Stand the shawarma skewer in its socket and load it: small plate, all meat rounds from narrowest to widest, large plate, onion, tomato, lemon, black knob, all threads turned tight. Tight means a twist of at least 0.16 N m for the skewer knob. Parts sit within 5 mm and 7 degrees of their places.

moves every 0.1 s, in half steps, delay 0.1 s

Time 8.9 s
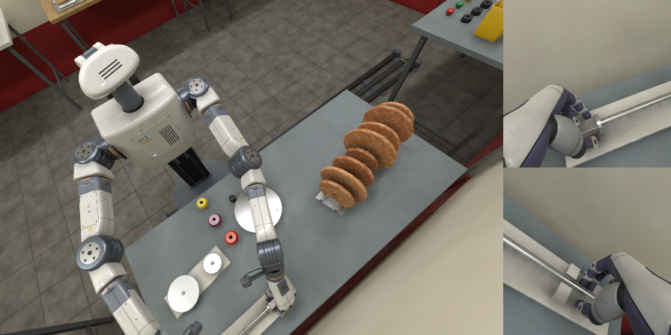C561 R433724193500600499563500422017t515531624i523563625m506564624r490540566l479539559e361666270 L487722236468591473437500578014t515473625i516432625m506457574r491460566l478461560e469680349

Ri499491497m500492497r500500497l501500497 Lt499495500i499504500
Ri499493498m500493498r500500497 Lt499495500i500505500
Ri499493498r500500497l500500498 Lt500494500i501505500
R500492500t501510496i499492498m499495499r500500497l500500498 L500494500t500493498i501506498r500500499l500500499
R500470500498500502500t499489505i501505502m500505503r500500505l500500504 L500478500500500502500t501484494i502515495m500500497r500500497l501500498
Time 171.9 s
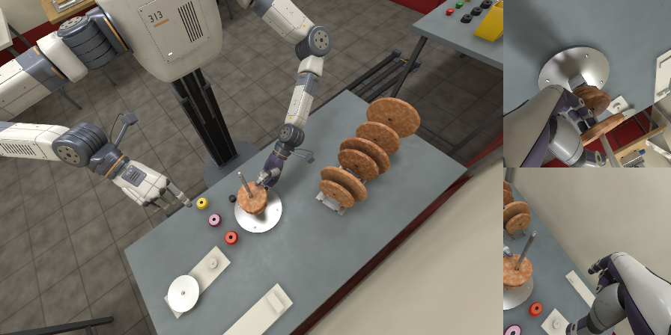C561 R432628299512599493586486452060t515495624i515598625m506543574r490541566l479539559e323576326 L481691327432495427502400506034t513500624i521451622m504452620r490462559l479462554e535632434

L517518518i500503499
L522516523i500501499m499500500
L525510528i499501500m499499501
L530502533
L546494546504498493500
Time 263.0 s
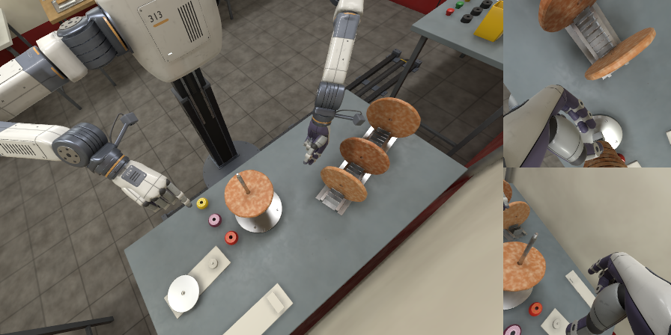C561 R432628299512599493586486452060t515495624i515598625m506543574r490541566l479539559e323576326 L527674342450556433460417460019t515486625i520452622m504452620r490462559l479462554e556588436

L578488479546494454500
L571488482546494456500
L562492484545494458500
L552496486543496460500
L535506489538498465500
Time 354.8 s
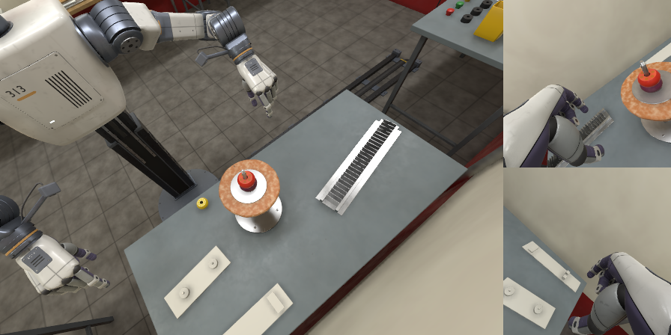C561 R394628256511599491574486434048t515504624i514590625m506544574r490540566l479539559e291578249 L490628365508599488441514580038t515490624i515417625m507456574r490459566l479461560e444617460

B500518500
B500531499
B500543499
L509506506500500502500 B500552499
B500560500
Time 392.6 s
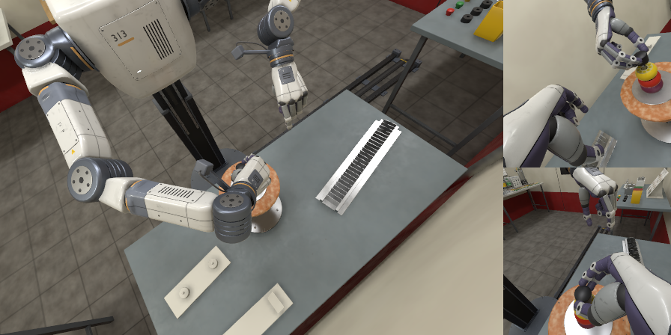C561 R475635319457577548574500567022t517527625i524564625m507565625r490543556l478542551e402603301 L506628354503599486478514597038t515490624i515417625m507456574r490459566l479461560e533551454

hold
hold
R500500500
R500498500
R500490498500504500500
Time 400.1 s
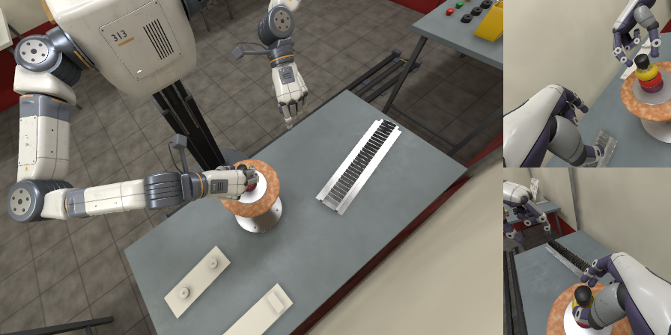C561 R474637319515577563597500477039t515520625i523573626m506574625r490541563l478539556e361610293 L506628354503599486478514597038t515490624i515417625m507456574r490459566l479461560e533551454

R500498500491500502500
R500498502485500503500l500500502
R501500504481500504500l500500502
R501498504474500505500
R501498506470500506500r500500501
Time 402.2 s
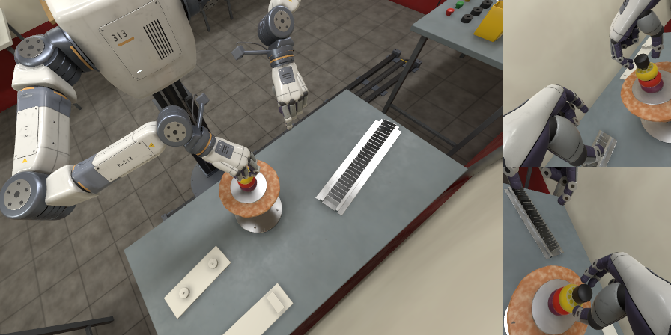C561 R474638320500600500597500477036t515521625i523572626m506572625r490541566l479539559e375597290 L506628354503599486478514597038t515490624i515417625m507456574r490459566l479461560e533551454

Rt500505500i500493500m500495500
Rt500505500i500498499m500495500
Rt500500499m500495500
Rt500503499i500497499m500499500
Rt501511497i499490498m500496498r500500498l500500499
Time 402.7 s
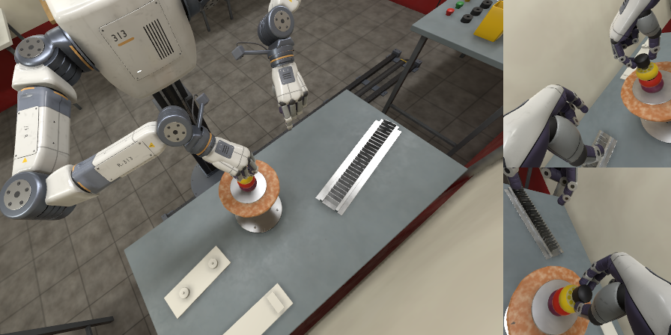C561 R474638320500600500597500477025t515526625i524567626m506565626r490541566l479539559e375597290 L506628354503599486478514597038t515490624i515417625m507456574r490459566l479461560e533551454

R500500500t501519495i499488497m500493497r500500497l501500497
hold
R500500500500504500500t502519495r500500497l501501497
R500498500500518500500i498489497m500493497r500500497l500500498
R500500500500538500500l500500498e522500504
R500500500500572500500t503519495i498488497m499492497r500500497l500500498
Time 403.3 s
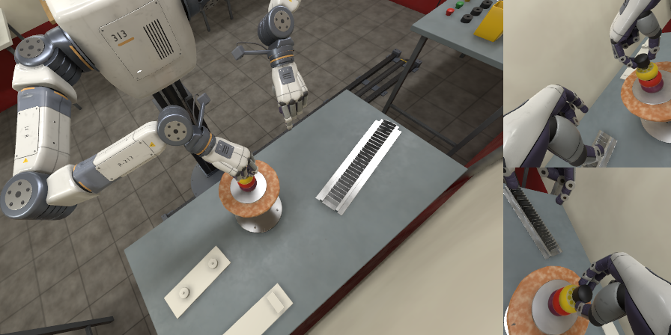C561 R474638320500600500596500472022t514528624i525565626m506564625r490541562l479540555e376597290 L506628354503599486478514597038t515490624i515417625m507456574r490459566l479461560e533551454

R502500502500600500500t503520494l500501498
R502500502500614500500t503521493i498487496m499491496r500500497l500501498e599520537
R504500503500616502500t504524492i497486496m500490496r500501497l500501498e603494536
R502500502500616502500e605460536
R502500500500616502500l500501499e599420533
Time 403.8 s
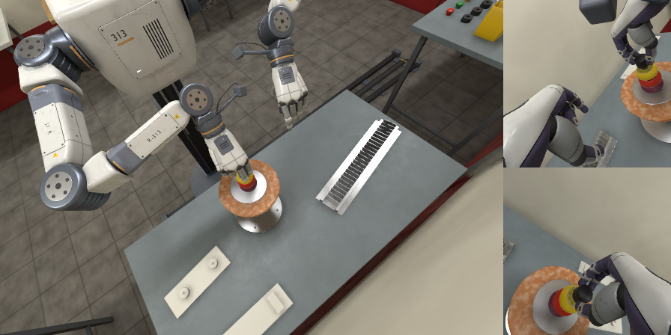C561 R474638320501600501544500410021t514528624i525564626m506564625r490541558l479541552e394600296 L506628354503599486478514597038t515490624i515417625m507456574r490459566l479461560e533551454

R502500500499616504500i497486495r499501499l500501499e596390538
R502500498499616504500e585390544
R500500498500614502500e568420545
R500498498500602500500e549448541
R500498498500562500500
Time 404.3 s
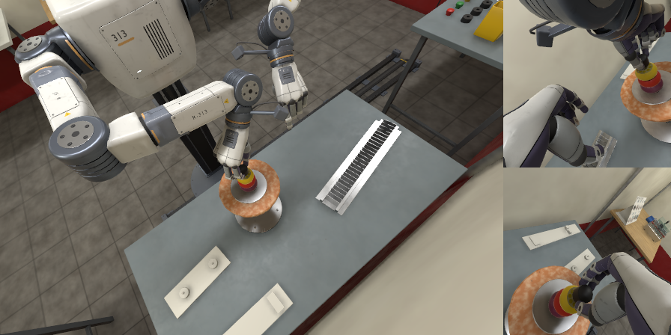C561 R474638320500600499446500416021t514528624i524564626m506564625r490542556l478542551e416578306 L506628354503599486478514597038t515490624i515417625m507456574r490459566l479461560e533551454

R500498498502522500500
hold
hold
R502500500500500500500
R502500500t504520494i498488497m500492497r500501499
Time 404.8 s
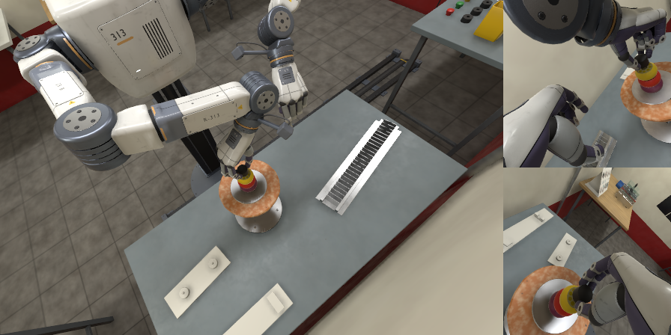C561 R474638320500600500425500434021t514528624i524564626m506564625r490542556l478542551e419575308 L506628354503599486478514597038t515490624i515417625m507456574r490459566l479461560e533551453

R500498500500496500500t502509498i499495499m500496499r500501500
R500500500500490500500t500499500i500501500m500501500r500499500
R500500500500474500500t499497500i500502500m500503500r500499500e491480494
R500500500500454500500t499496500i500504500m500505500e488466491
R498500500500428500500t500495500i500507499m500507500r500499502l500499503
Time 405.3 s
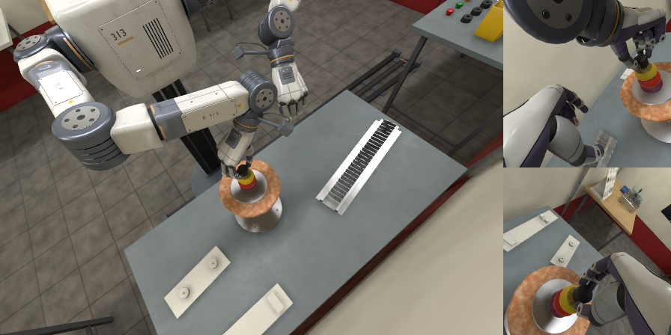C561 R475638320500600500431500427025t515526625i524566626m506566625r490542556l478542551e419573308 L506628354503599486478514597038t515490624i515417625m507456574r490459566l479461560e533551454

R498500502500404500500t500497500i500505499r500499506e459458471
R498500502500390500500m500502500r500500505l501498506
R498498500500386500500i500499500r500500503l500499503
R498500500500386500500i500499500r500500502l500500503e421470455
R498500500500386500500r500500502l500500502
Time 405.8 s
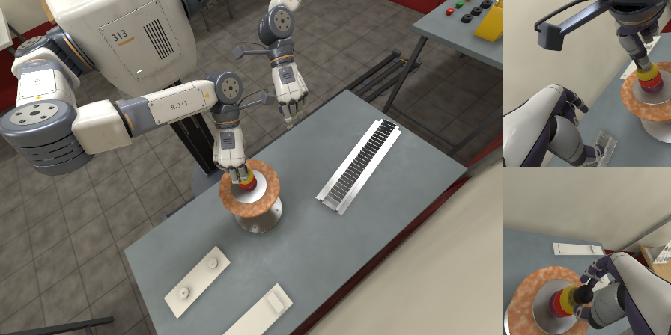C561 R474638320500600499508499400035t515522625i524572625m506572625r490541561l478540556e408564301 L506628354502599486478514597038t515490624i515417625m507456574r490459566l479461560e533551454

R498500500502386500500r500500502e405484458
R498500498502386500500r500500502
R498498498500392498500r500500502l501500501e412490472
R498500498502400498500r500500502
R500500498502412500500
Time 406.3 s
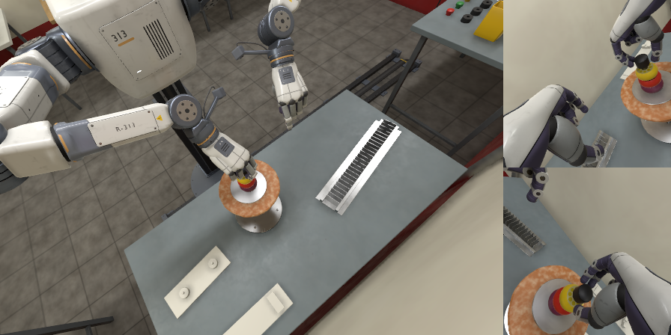C561 R474638320500600499589500454035t515522625i524571625m506572625r490541564l478540558e385560291 L506628354502599486478514597038t515490624i515417625m507456574r490459566l479461560e533551454

R503500496502428498500l500499501e478480499
R503500496500440498500
R503498496500444500500
R503498496500444500500e488546487
R502500498500440498500e484590480
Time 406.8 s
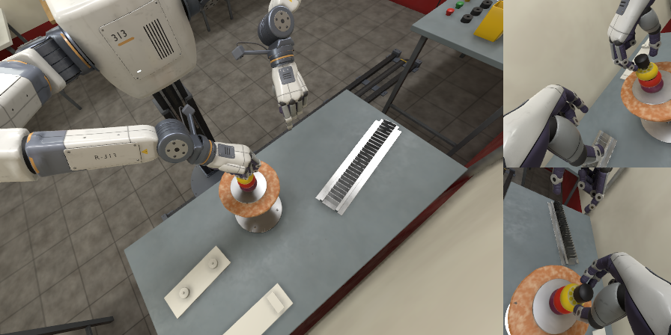C561 R474638320500600500599500517035t515522625i524571625m506572625r490541566l479539560e379556291 L506628354503599486478514597038t515490624i515417625m507456574r490459566l479461560e533551454

R498504498500436500500e487610483
R498500498500432500500e504610493 Le500502500
R500500498500416500500e525610505
R502500500500402500500
R502502502500422500500
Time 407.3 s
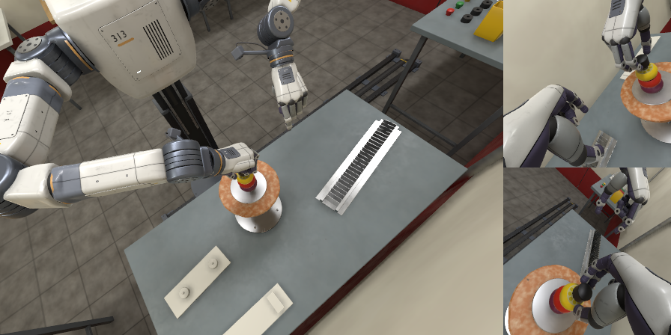C561 R474638319500600500572500570035t515522625i524571625m506572625r490541566l479539560e379581288 L506628354503599486478514597038t515490624i515417625m507456574r490459566l479461560e533551454

R502500500500460500500
R500500500500486500500
hold
R498500500
hold
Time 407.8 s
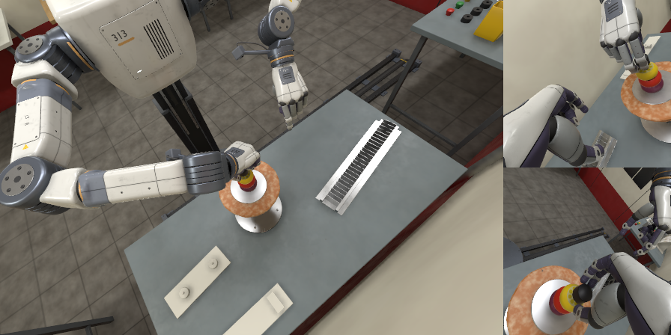C561 R474638320500600501541499591035t515522625i524571625m506572625r490541566l479539560e387586290 L506628354503599486478514597038t515490624i515417625m507456574r490459566l479461560e533551454

hold
hold
Rt500504500i500497500m500497500
Rt500506500i500495500m500495500
Rm500495500
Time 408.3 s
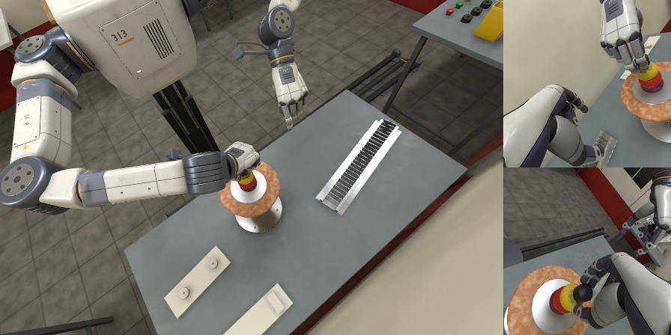C561 R474638320500600501541499591033t515522625i524571625m506571625r490541566l479539560e387586290 L506628354503599486478514597038t515490624i515417625m507456574r490459566l479461560e533551454

Rt500505500i500498500m500495500
Rt501500500i500501500m500495500
Rt501506498i499496499m500497499
Rt501515495i499492498m500494497r500500497l501501498
Rt502524492i498489497m500491495
R500500500500502500500i499489497m500490496r500500497l501500497
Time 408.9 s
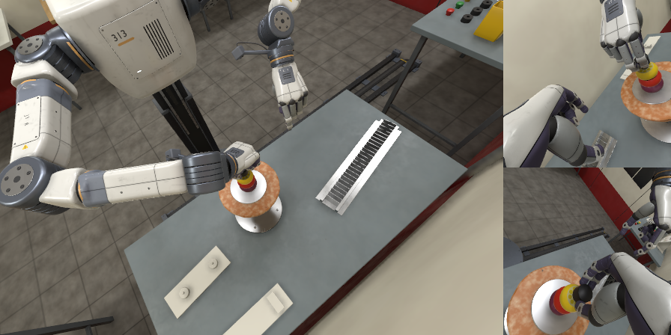C561 R474638320500600501541499591023t515528624i524567625m506566625r490541564l479539558e387586290 L506628354503599486478514597038t515490624i515417625m507456574r490459566l479461560e533551454

R500498500500512500500r500500497l500500498
R500498500500526500500l500500498
R498500500498552500500i498489497r500500497l500500498e458484487
R498500500498578500500m499489496r500500497l500501498e448458483
R498498500500588500500
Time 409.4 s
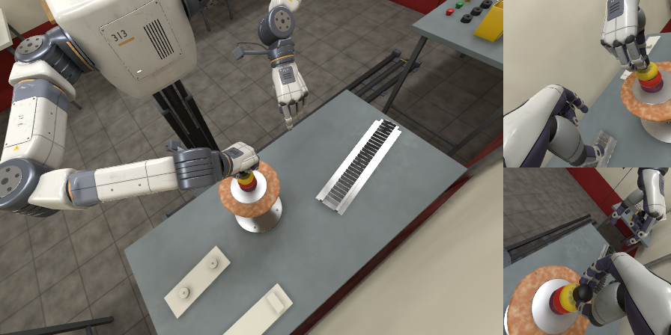C561 R474638320500600500564500577022t514529624i524566625m507566625r490540560l479540555e382585289 L506628354502599486478514597038t515490624i515417625m507456574r490459566l479461560e533551454

R498500500500582500500r500501497l500501498
R500500502500574500500e482440496
R500500502500570500500e496440501
R500500502500568500500t504521493r500501499l500501498
R500500502500570500500
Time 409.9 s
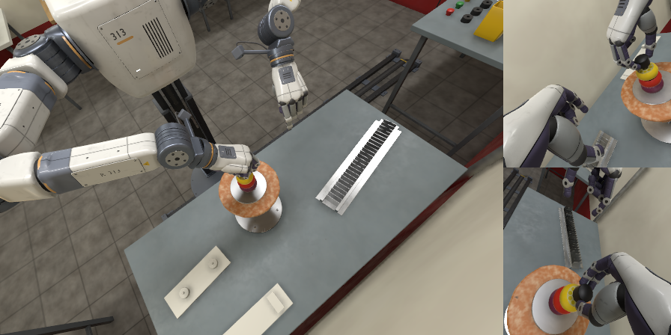C561 R474638320500600500598500518022t514529624i524566625m506566625r490541557l478541552e375571287 L506628354503599486478514597038t515490624i515417625m507456574r490459566l479461560e533551454

R500500502500572500500
R502500500500582500500r499501499e537504508
R502500500500598500500
R502500500500610500500
R504500503500616500500e596512530
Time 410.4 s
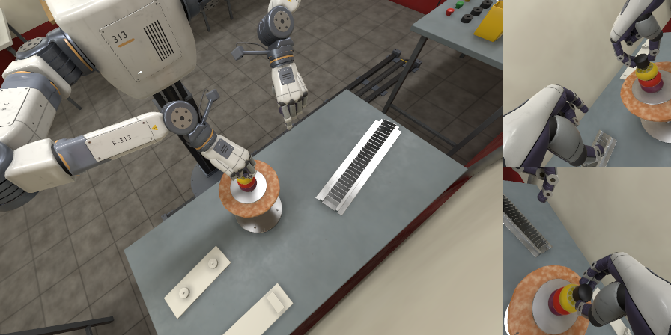C561 R474638320500600500585500447022t515529624i524566625m506566625r490543556l478542551e382570289 L506628354503599486478514597038t515490624i515417625m507456574r490459566l479461560e533552454

R504500501500616500500
R502500500500618502500
R502500500500616502500e594506550
R502500502501616504500e590468557
R502500500499618504500e583438564
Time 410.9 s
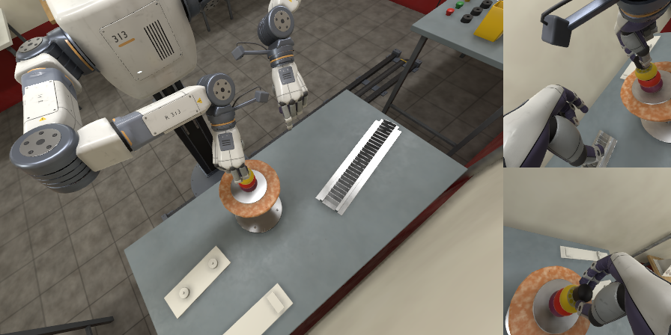C561 R474638320501600500500500400022t515529624i524566625m506565625r490543556l478542551e405575298 L506628354503599486478514597038t515490624i515417625m507456574r490459566l479461560e533551454

R502498500500618502500
R502498500500598500500e541534531
R500500500502572500500
R498500498502538500500
R498498500502516500500
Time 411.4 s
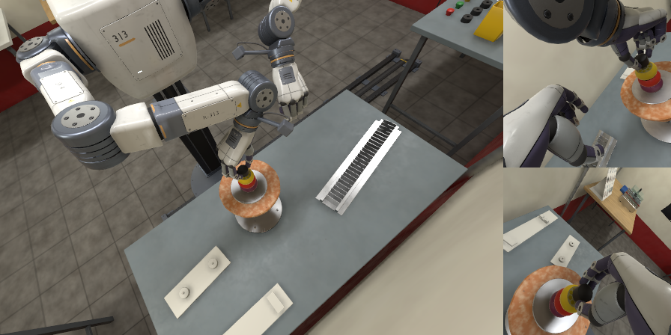C561 R475638320500600499426500433022t515529624i524566625m506566625r490543556l478542551e419574308 L506628354503599486478514597038t515490624i515417625m507456574r490459566l479461560e533551454

hold
hold
hold
hold
hold
hold
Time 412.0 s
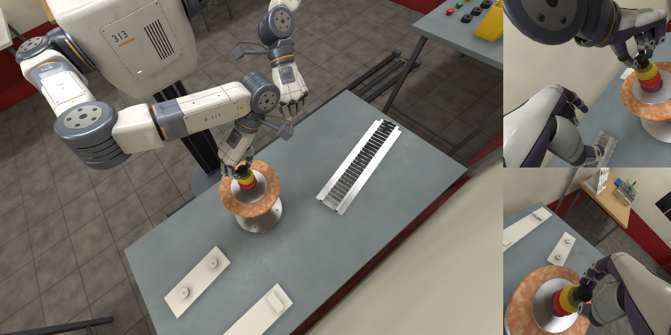C561 R475638320500600500424500435022t515529624i524566625m506566625r490543556l478542551e420575309 L506628354503599486478514597038t515490624i515417625m507456574r490459566l479461560e533551454

hold
R500498498500494500500t502514496i499493498m500493497
R500498498500486500500t500503499i500498499m500498499
R500498500500470500500t500498500i500502500m500502500
R500498502500450500500t499497500i500503500m500504500e488464491
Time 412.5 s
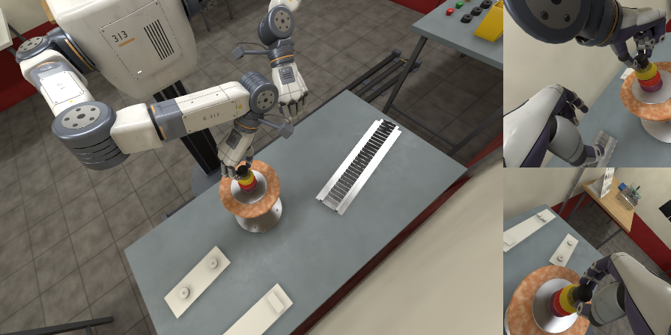C561 R475638320500600500429500430024t516527624i524567625m506566625r490543556l478542551e419574308 L506628354503599486478514597038t515490624i515417625m507456574r490459566l479461560e533551454

R498498500500422500500t499496500i500504500m500505500e477444485
R498500500500400500500i500502500m500503500
R496500501500390500500i500501500
R496500501500388500500t500499500r500499502l500499502
R496500499500386500500i500501500r500499504l500499503
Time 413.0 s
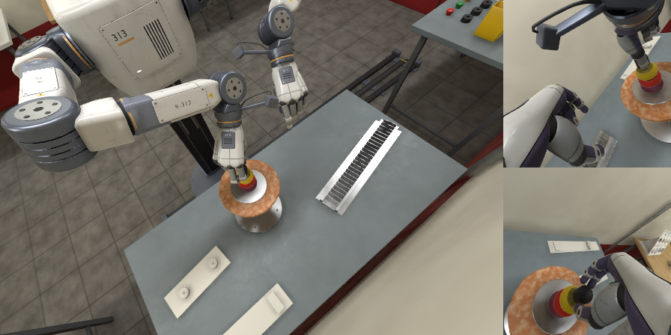C561 R474638320500600500500500400032t515523624i524570625m506571625r490543556l478542551e411564303 L506628354502599486478514597038t515490624i515417625m507456574r490459566l479461560e533551454

R498500498500386500500m500501500r501497505l501498506e411482455
R500500500502386498500r500499506l501499504
R500500500502386498500r500500504l500500503e403490464
R498500498500394498500r500501503l500500502
R499500496500400500500r500500502
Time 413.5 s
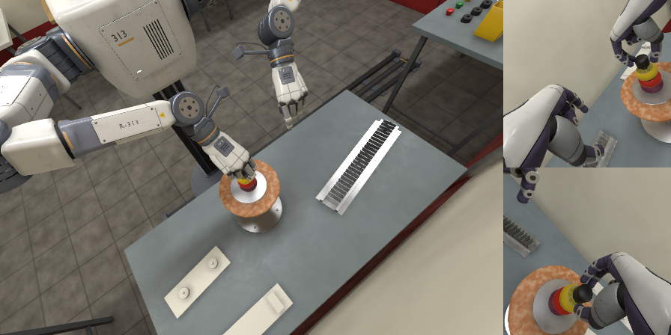C561 R474638320500600500585500448033t515523624i524571625m506572625r490541563l478540557e389560292 L506628354503599486478514597038t515490624i515417625m507456574r490459566l479461560e533551454

R501500496502416500500r500500502e460480494
R503498496502432498500t500499500l501500501
R503498496502440498500r500500501
R502500498500442500500
R503500496500444500500l500499501e488550487
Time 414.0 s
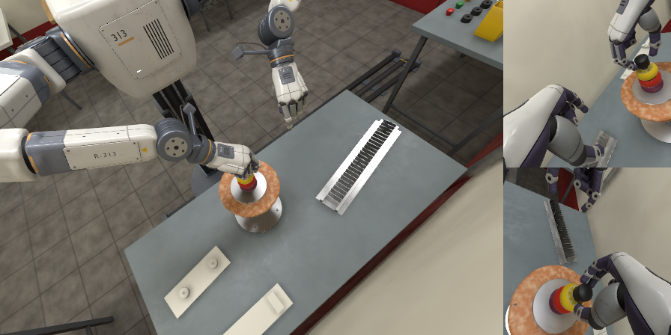C561 R474638320500600500599500513034t515522624i524571625m506572625r490541566l479540559e379556291 L506628354503599486478514597038t515490624i515417625m507456574r490459566l479461560e533551454

R502500498500440500500e484594480
R498502498500436500500e489614483
R500500498500432498500e505606495
R500502498500416500500e533598507
R500502500500404500500
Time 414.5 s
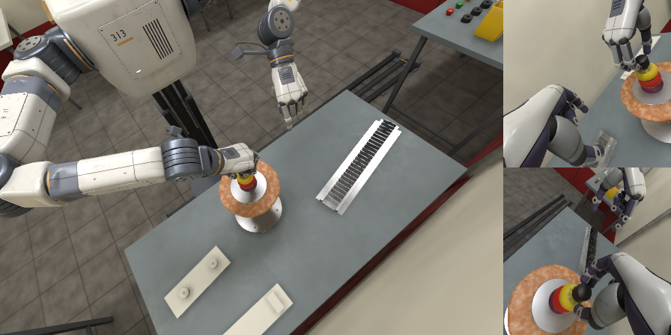C561 R474638319500600500577500564034t515522624i524571625m506572625r490540566l478539560e377576288 L506628354503599486478514597038t515490624i515417625m507456574r490459566l479461560e533551454

R502500502500426500500
R502498500500464500500
R500500500
hold
hold
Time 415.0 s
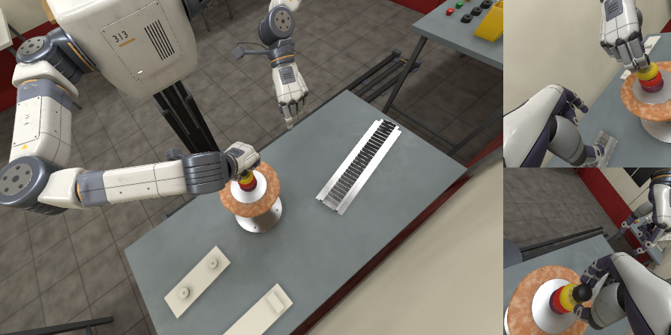C561 R474638320500600501543499590034t515522624i524572625m506572625r490540566l478539560e386586290 L506628354503599486478514597038t515490624i515417625m507456574r490459566l479461560e533551454

hold
hold
hold
hold
hold
R500500500
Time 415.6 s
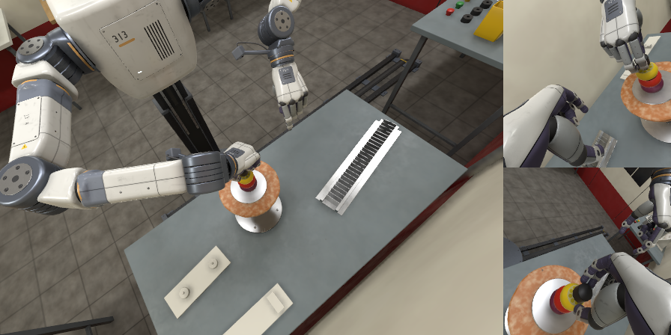C561 R474638320500600500543500590034t515522624i524572625m506572625r490540566l478539560e386586290 L506628354503599486478514597038t515490624i515417625m507456574r490459566l479461560e533552454

hold
hold
Rt500504500i500496500m500495500
hold
Ri500496500m500495500
Rt500503500i500495500m500495500
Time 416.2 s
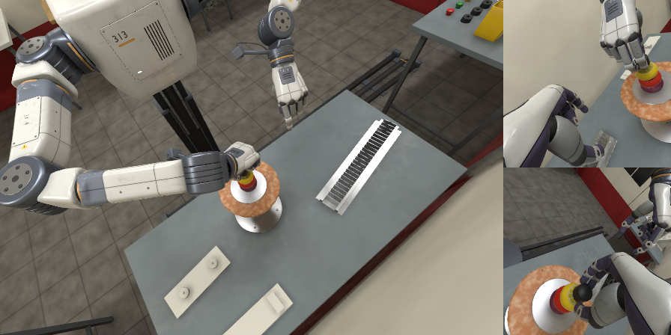C561 R474638320500600500543500590029t515525624i524569625m506568625r490540566l478539560e386586290 L506628354503599486478514597038t515490624i515417625m507456574r490459566l479461560e533552454

Rt500503500m500498500
Rt501500500i499500500m500499500
Rt501509498i499497499m500496498r500500499l500500499
R500502500t502517496i498493498m499492497r500500497l501500497
Rt502522493i499489497m499490496
Rr500500497l501501497
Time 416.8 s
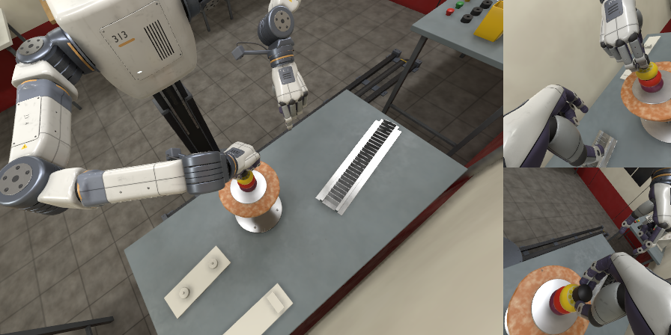C561 R474638320500600500543500590023t515528624i524566625m506565625r490540564l479539558e386586290 L506628354503599486478514597038t515490624i515417625m507456574r490459566l479461560e533552454

R500500500500508500500i499488497m500488496r500500497l501501497
R500500500500522500500t501516495i498489497m500490496
R498500500500544500500t501513496i498491497m500492497r500500497l500500498
R498500500500570500500i498492498l500500498e448468485
R498500500498584500500t502516496m500492497r500501497l500500498
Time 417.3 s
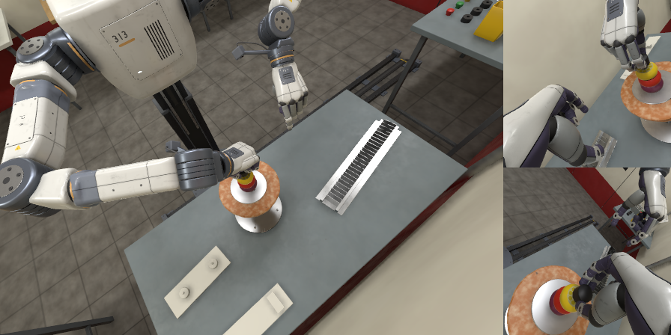C561 R474638320500600500562500579022t514528624i524565625m506564625r490540560l479540554e383585289 L506628354502599486478514597038t515490624i515417625m507456574r490459566l479461560e533552454

R498500500498584500500t502517495i499492498l500501498e461442490
R500500502500578498500t503519495i499491498m500491497
R500500502502574498500t503519494i499490497r499501498e484476497
R499500504502574500500t503521494i498490497m500490496l500501499
R500502500500578500500t503520494r500501499
